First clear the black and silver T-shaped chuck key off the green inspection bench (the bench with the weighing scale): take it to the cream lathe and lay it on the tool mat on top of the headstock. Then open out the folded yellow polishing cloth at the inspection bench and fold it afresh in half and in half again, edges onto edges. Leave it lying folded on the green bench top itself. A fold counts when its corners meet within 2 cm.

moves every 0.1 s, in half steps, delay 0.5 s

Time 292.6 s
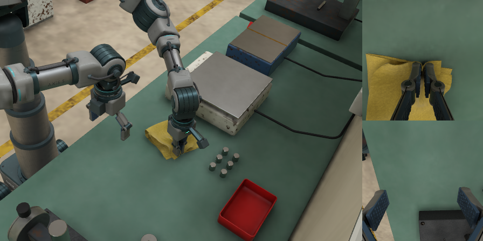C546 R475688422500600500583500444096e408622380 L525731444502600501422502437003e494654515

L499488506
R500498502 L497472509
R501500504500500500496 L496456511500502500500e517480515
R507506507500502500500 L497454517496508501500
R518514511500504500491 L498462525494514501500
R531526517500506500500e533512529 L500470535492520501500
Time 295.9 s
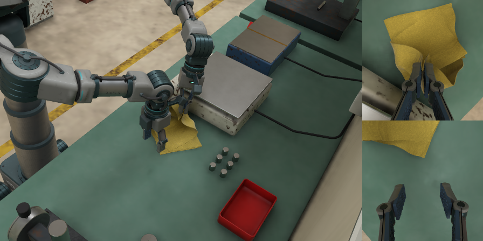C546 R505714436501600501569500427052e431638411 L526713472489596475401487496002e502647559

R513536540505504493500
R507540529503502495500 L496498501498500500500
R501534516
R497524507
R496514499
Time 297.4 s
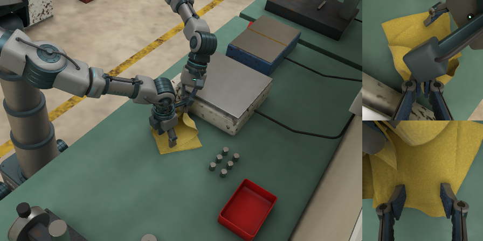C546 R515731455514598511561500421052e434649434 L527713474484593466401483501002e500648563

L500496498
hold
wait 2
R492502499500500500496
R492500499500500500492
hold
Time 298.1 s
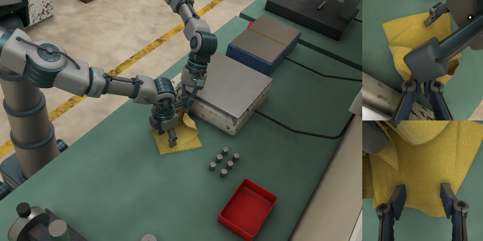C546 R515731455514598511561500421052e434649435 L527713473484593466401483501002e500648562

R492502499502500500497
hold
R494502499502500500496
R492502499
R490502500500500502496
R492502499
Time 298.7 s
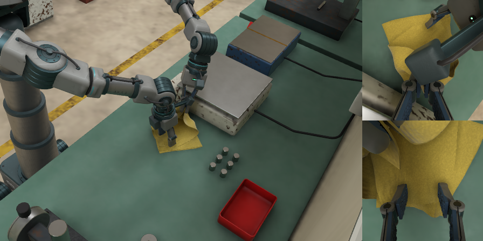C546 R515731455514598510561500421043e434648434 L527713473484593466401483501002e500648562

R492502499500502502496
hold
R492502499502500500494
hold
R492502499502500500494
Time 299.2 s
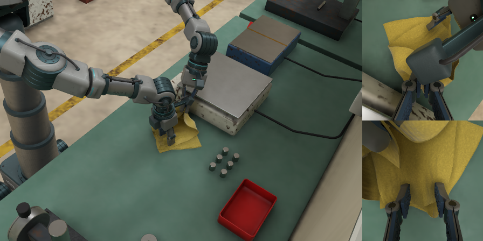C546 R515730455514598510561500421036e434648433 L527713473484593466401483501002e500648562

hold
R490502500500500502490
hold
R492502501500500502493
hold
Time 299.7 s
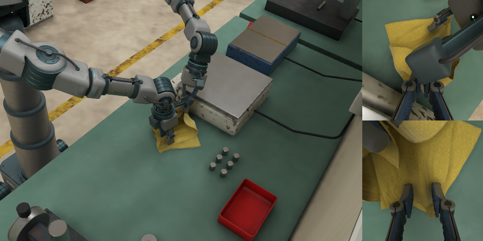C546 R515730455514598510561499421024e434648433 L527713473484593466401483501002e500648562

R491504497500500500494
R491506497500500500495
R491508497500500500495
hold
hold
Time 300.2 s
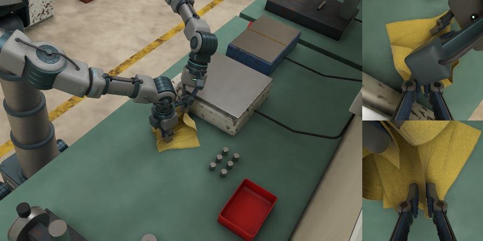C546 R515730455514598511561500421010e434648433 L527713473484593466401483501002e500648562

hold
hold
hold
R491502497 L495496497
R489496496 L491494493
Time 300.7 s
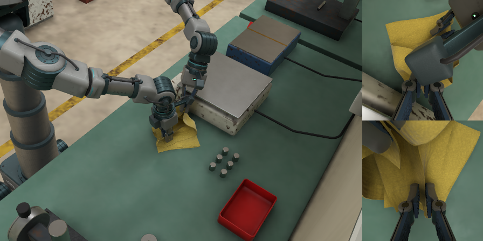C546 R516729455515598512561500421008e434648432 L527713473484593466401483501002e500648562

R484488490498500502500 L486492488
R479482483 L481492485498500500500
R473484474496500503500 L474492480e503498491
R464490469495500505500e492488463 L467494475496500503500
R460494468495500505500e489490461 L465496473494500503500
R458496467497500505500e487496460 L463496476494502503500
R458498467497500507500 L465496475494502501500
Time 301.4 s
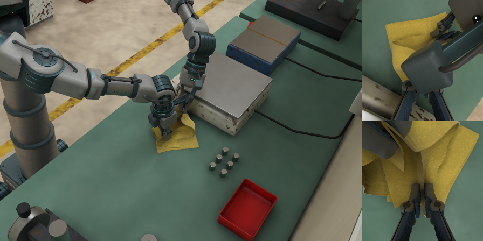C546 R514727454514598511561500421004e433647426 L525712471483592466401483501002e500648562

R462500468497500507500 L468496477496500501500
R472500476497500505500 L475498482496500503500
R479498485 L484498489
R488498492498500502500 L491496495
L496496499
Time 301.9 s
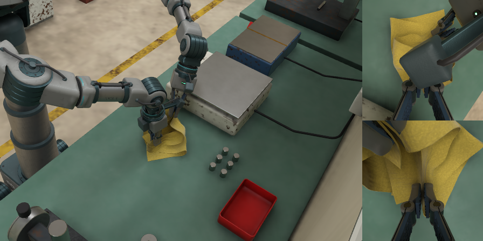C546 R504726445510599507561500421004e429645413 L517712465482591462402481503002e500649560

hold
hold
hold
hold
L496496501
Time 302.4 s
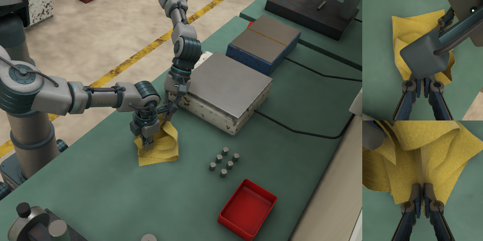C546 R501727442507600506561500421004e427645410 L513712462481590461402480503002e500650559

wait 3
R490498500 L491496497
R483498497498500502500 L483496495
R474500492495500505500 L474496492
R468502491493498507500 L468498491
R466506491495498507500 L464498490
R466508491495500509500 L466498491
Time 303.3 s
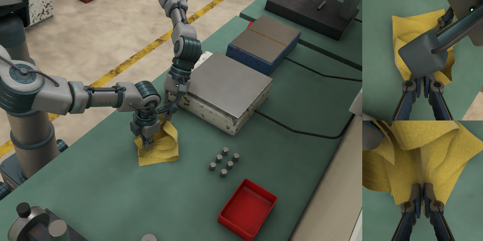C546 R500727442507600506561500421004e426645409 L513712462480590460402480503002e500650559

R474512492495500507500 L475498494
R483514497 L485498496
R490514500 L491496497
R494510501500500502510
R498506498
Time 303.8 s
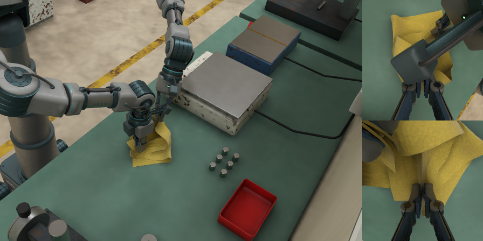C546 R493728440502600501561500421004e425645406 L505712460481590461402480503002e499651559

R500502498500500500519
R500500498
R500502498500500500514 L498498500
R499502496
R499502496500500500515
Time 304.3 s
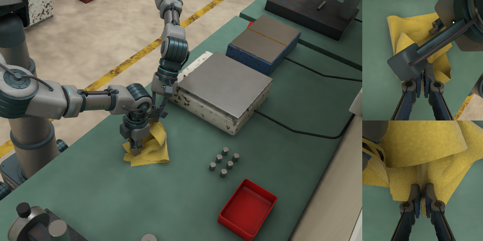C546 R491731439500600500561500421014e424646407 L503712459481590461402480503002e499651559

R499502496
R500502498500500500512
R499502496
R497504496500500500505
R497502496
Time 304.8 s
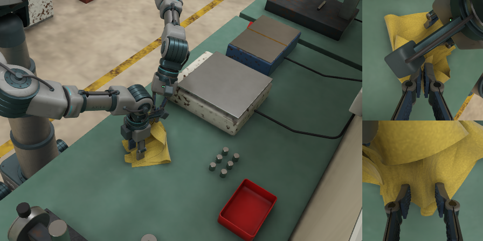C546 R492731438500600500561500421043e425646407 L504712459481590460402480503002e499652559

R500500498
R498494498
R498484498
R497470494500494500500e505480491
R494458489500488500497
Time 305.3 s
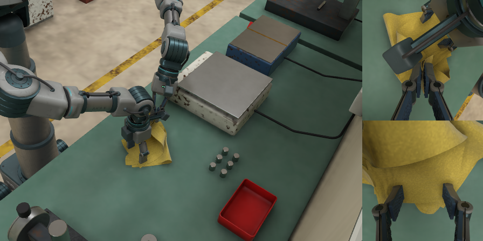C546 R493731438500600500561500421059e425647407 L504712459481590460402480503002e499651559

R492456479500480500500
R491460471500472500496
R492466467500466500500
R492466465500462500500
R492468465500464500500
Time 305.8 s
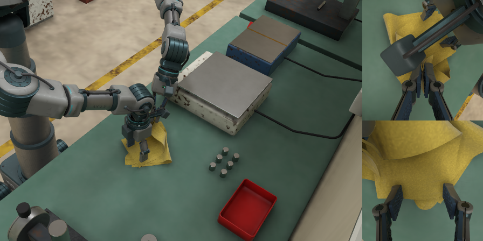C546 R492726436500600499565500424059e425643404 L504712459480590461402480503002e499652559

R491470469500468500497
R492476477500474500500
R493484485500482500500
R497492492
R497494496
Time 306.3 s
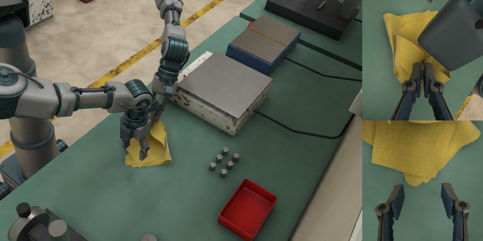C546 R491717428500600499585500447055e421637397 L504712459480590460402480503002e499652559

hold
hold
R498500500500494500500
R503500504500488500500
R505502507500480500500
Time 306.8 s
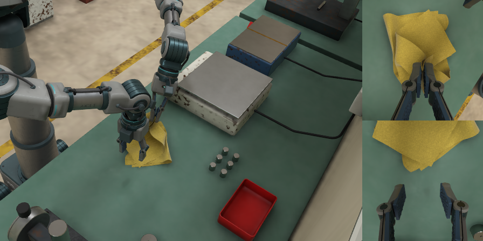C546 R490714424500600500591500459052e420635394 L504712459481590461402480503002e499652559

R508504509500472500500e515500520
R510506511500466500500
R512504510502464500500
R512504510502464500500
R514504510500464498500
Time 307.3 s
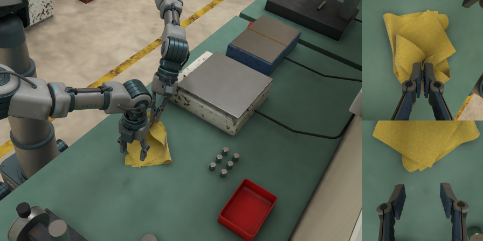C546 R491715425500600500594500467052e421636395 L504712459481590461402480503002e499652559

R512506510500464498500
R512506510500466500500
R512504510500466500500
R512504512500464498500
R512506510500464498500
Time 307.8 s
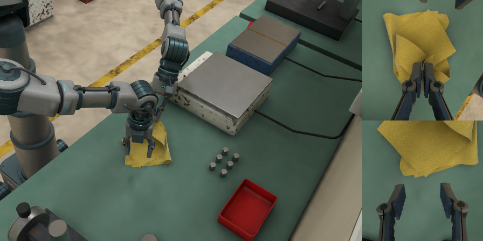C546 R495717428500600500600500500052e424637400 L504712459481590461402480503002e499652559

R510510512500464500500
R508518513500464500500
R509526515502466498500
R508530513500470498500
R506532511500476498500
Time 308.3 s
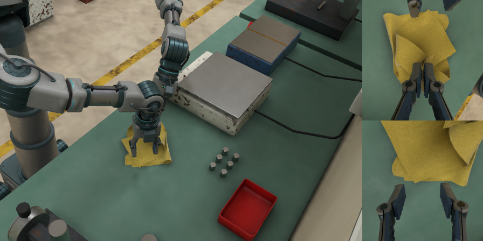C546 R500719431500600500595500533052e428639406 L504712459481590461402480503002e499651559

R502530510500484498500
R499526504
R496518501500498500500
R496510499
hold
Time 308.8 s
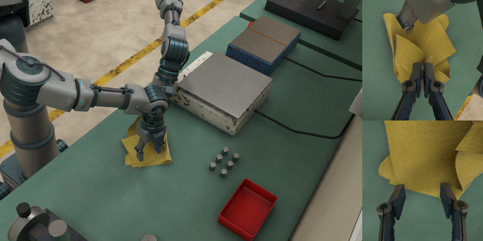C546 R503726434499600500582500557052e430642413 L504712459481590461402480503002e499651559

R496506499
hold
hold
hold
R494504499500502500496
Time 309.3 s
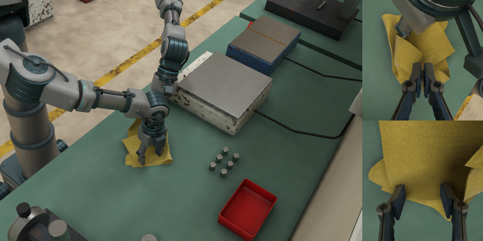C546 R503731435500600501579500562052e431646419 L503712459481590460402480503002e499651559

R494502499500502500492
R496500499e503494506
R496502499500500498497
hold
R494502499500500500496
hold
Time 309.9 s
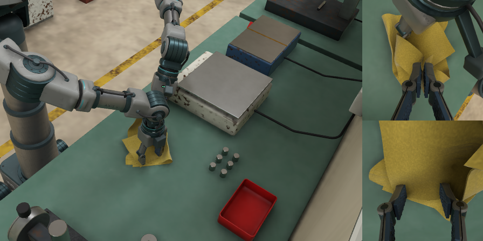C546 R503731435499600500579500561045e431646419 L504712459481590460402480503002e499652559

R496502499500502500496
hold
R494502499500500500496
hold
R496502499502500500494
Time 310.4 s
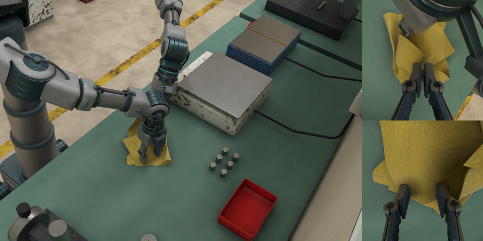C546 R503731435500600500579500562039e431645419 L504712459481590460402480503002e499652559

hold
R494502499500502500494
hold
R496502499500500500490
hold
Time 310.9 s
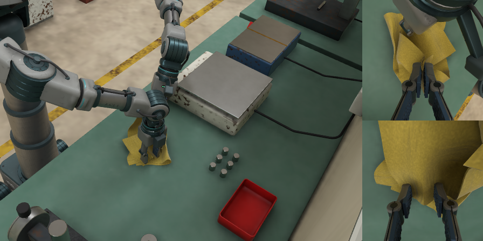C546 R503731435499600500579500562030e431645419 L504712459481590460402480503002e499652559

R494502499500500500493
hold
hold
R496500499500502500495
R494502501
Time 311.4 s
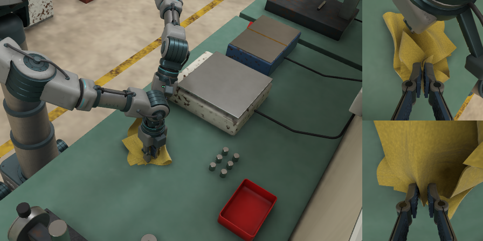C546 R503731435499600500579500562011e431645419 L504712459481590460402480503002e499652559

hold
hold
hold
hold
hold
